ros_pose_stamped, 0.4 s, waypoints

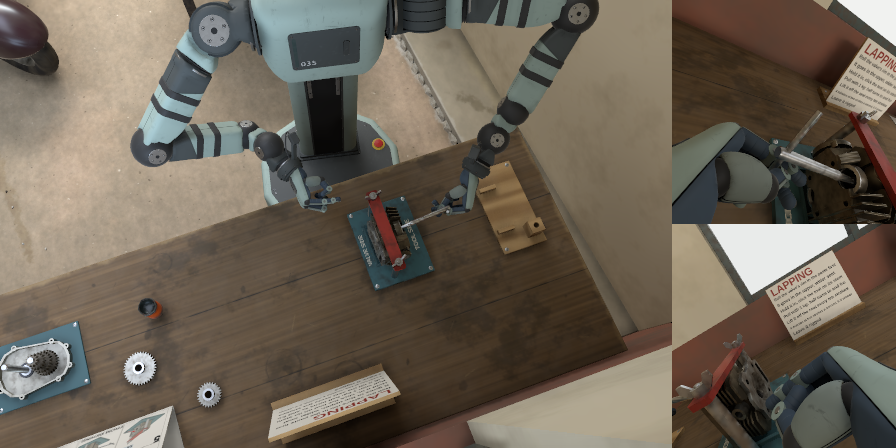R 377 -14 101, 28 94 -17, 96 -29 -1, 0, tips 17 37 67, 15 40 104, 5 37 62, -8 34 55. L 436 205 108, 17 -94 -29, -88 -28 39, 0, tips 13 -52 97, 18 -36 103, 4 -25 95, -9 -37 46. Base. Camera 834 -45 1335, -31 2 -95, 13 99 -2
right_pose: {position: {x: 0.3770, y: -0.0140, z: 0.1010}, orientation: {x: -0.616, y: -0.454, z: -0.514, w: 0.389}}
right_gripper: {position: 0.0000}
right_thumb: {thumb_x: 0.0174, thumb_y: 0.0372, thumb_z: 0.0673}
right_index: {index_x: 0.0147, index_y: 0.0401, index_z: 0.1042}
right_middle: {middle_x: 0.0051, middle_y: 0.0368, middle_z: 0.0621}
right_ring: {ring_x: -0.0081, ring_y: 0.0341, ring_z: 0.0553}
left_pose: {position: {x: 0.4363, y: 0.2045, z: 0.1081}, orientation: {x: 0.711, y: -0.373, z: 0.369, w: 0.469}}
left_gripper: {position: 0.0000}
left_thumb: {thumb_x: 0.0126, thumb_y: -0.0520, thumb_z: 0.0969}
left_index: {index_x: 0.0184, index_y: -0.0358, index_z: 0.1028}
left_middle: {middle_x: 0.0036, middle_y: -0.0246, middle_z: 0.0947}
left_ring: {ring_x: -0.0086, ring_y: -0.0367, ring_z: 0.0461}
base: {forward: 0.0000, left: 0.0000, turn_left: 0.000}

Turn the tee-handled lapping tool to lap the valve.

right_pose: {position: {x: 0.3778, y: -0.0144, z: 0.1007}, orientation: {x: -0.617, y: -0.457, z: -0.511, w: 0.386}}
right_thumb: {thumb_x: 0.0178, thumb_y: 0.0370, thumb_z: 0.0675}
right_index: {index_x: 0.0149, index_y: 0.0395, index_z: 0.1040}
right_middle: {middle_x: 0.0052, middle_y: 0.0368, middle_z: 0.0620}
right_ring: {ring_x: -0.0081, ring_y: 0.0341, ring_z: 0.0552}
left_pose: {position: {x: 0.4509, y: 0.2141, z: 0.1099}, orientation: {x: 0.525, y: -0.607, z: 0.522, w: 0.287}}
left_thumb: {thumb_x: 0.0195, thumb_y: -0.0720, thumb_z: 0.0813}
left_index: {index_x: 0.0141, index_y: -0.0212, index_z: 0.0940}
left_middle: {middle_x: 0.0028, middle_y: -0.0234, middle_z: 0.0931}
left_ring: {ring_x: -0.0085, ring_y: -0.0363, ring_z: 0.0467}
base: {forward: 0.0000, left: -0.0002, turn_left: -0.001}
